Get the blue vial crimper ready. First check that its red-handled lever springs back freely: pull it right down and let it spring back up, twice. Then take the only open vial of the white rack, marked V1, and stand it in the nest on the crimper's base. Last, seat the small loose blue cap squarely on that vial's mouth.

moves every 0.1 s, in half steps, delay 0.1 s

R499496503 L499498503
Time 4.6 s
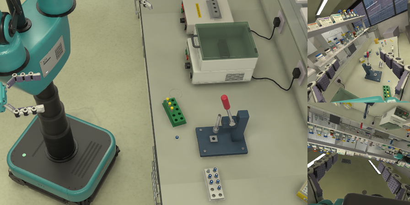C553 R426745447597507523477504597116e368676508 L520745557562507422422522441116e410672613

R499500503 L499500503
R497510503e500514500 L499510503e502514499
R497526503e500530500 L497526503e502530499
R497542503e500546500 L497544503e502546499
R499556503e501554493 L497556503e513554499
R499560503e499558489 L499560503e517556499
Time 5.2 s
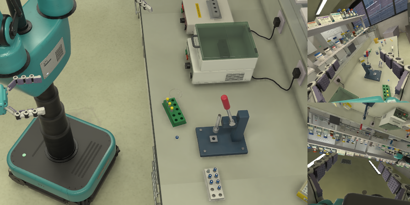C553 R426750447597507523477504597116e368682507 L520750557562507422422522441116e411678613

R499560503e500558491 L499560503e515556500
R499556503e500556496 L499556503e508556498
R497552503e499554498 L497552503e504554500
R497550503e500554500 L497550503e502554499
R497550503e500554500 L497550503e502554499
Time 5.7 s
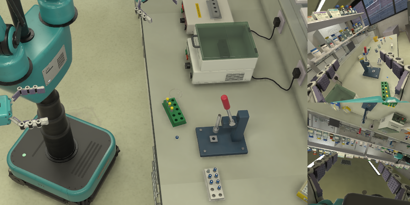C553 R426764447597507523477504597116e368694506 L520763557562507422422522441116e412690613

R499548503e501554502 L499550503e500554500
R499550503e500554500 L499552503e503554501
R499550503e500554500 L499550503e502554499
R499550503e500554500 L499550503e500554500
R499542503e501552506 L499542503e489554501
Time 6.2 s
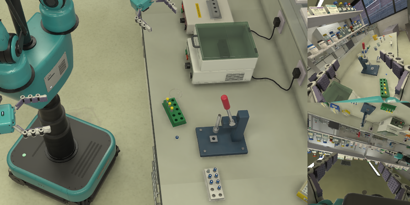C553 R427775447597507523477504597116e368705506 L520774557562507422422522441116e412701613

R497530503e501544513 L497530503e483546501
hold
hold
hold
hold
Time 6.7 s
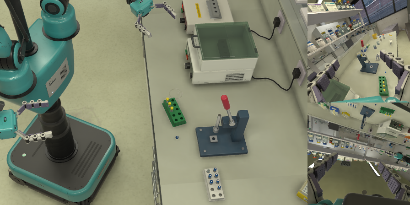C553 R426780448597507523477504597116e368711508 L520779557562507422422522441116e409707613

L501500502
hold
R499498503500500500460
R510498507493496499460
R525500511483488497460
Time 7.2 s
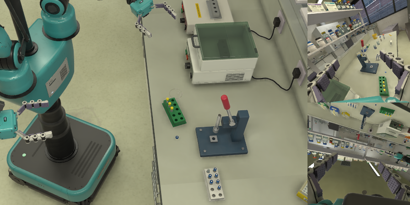C553 R426780447597507523477504597114e368711508 L520780557562507422422522441116e410707613

R548502518467476495460
R568504524453466493476
R584506529443458491500
R597506533436454490500
R602506535431452490500
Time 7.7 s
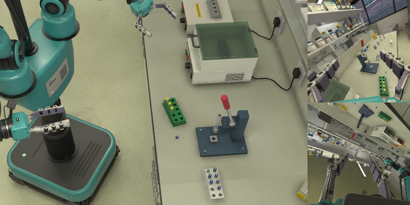C553 R437781451592511538461528588059e371712505 L520780557562507422422522441116e410707613

R604506535429450489500
R603508536427450490500
R604508535427450490500
R604508535427450490500
R605508533429450489500
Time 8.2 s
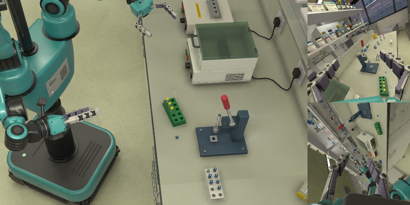C553 R459783457575530559439567544059e380713503 L520780557562507422422522441116e410707613

R604508534429448489500
R605508531429450489500
R605508531426450488500
R605508531426450488500
R605508531426450488500
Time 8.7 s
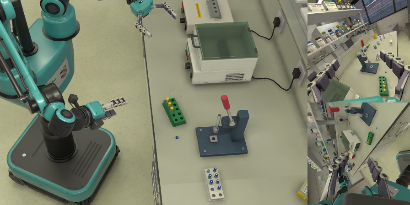C553 R482786464555557561440578481059e388714505 L520780557562507422422522441116e410707613

R606508530429450489500
R606508528429450489500
R606508528428450487500
R607506528426450488500
R607506528426450488500
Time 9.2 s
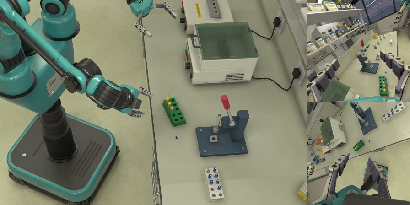C553 R507789471540583540468553422059e399716510 L520780557562507422422522441116e409707613

R605504527429452489500
R599504525432454487500
R584504521442460489500
R567502516454468490500
R544500510468480493500
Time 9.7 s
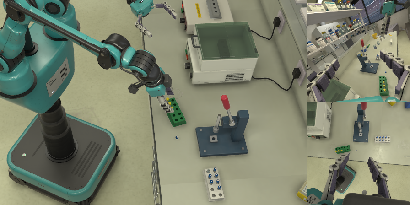C553 R528791476537592510502510401059e408718515 L521780557562507422422522441116e409707613

hold
hold
hold
hold
hold
